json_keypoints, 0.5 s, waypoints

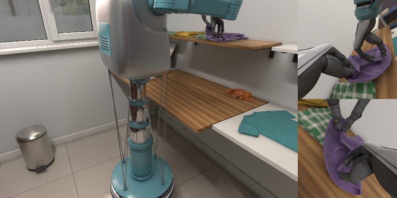R 561 -39 1192, -5 -1 -100, 99 14 -5, 29, tips 15 25 124, 21 68 125, 4 69 125. L 600 53 1256, 23 -30 -93, -57 73 -38, 0, tips 17 -38 125, 22 -52 126, 3 -48 125. Base. Camera -444 -931 1328, 44 80 -41, 87 -49 -2
{"right": {"points": [567.3, -38.2, 1312.0, 537.2, -42.3, 1193.3, 585.5, -35.3, 1190.9], "thumb": [14.9, 24.8, 124.3], "index": [20.8, 68.4, 125.3], "middle": [4.0, 69.0, 125.2]}, "left": {"points": [572.2, 89.0, 1366.9, 594.0, 60.7, 1251.9, 605.4, 46.0, 1259.4], "thumb": [17.5, -38.3, 125.3], "index": [21.9, -52.3, 126.2], "middle": [3.3, -47.6, 125.2]}, "base": [0.0, 0.0, 0.000]}

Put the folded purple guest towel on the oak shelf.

{"right": {"points": [569.1, -38.2, 1303.8, 538.9, -42.3, 1185.2, 587.4, -35.4, 1182.8], "thumb": [14.8, 24.4, 124.4], "index": [20.8, 68.2, 125.5], "middle": [4.0, 68.8, 125.5]}, "left": {"points": [572.3, 89.0, 1367.0, 594.0, 60.6, 1252.1, 605.4, 46.0, 1259.6], "thumb": [20.4, -79.3, 102.7], "index": [18.5, -25.0, 111.8], "middle": [5.6, -34.8, 117.1]}, "base": [0.0, 0.1, 0.000]}
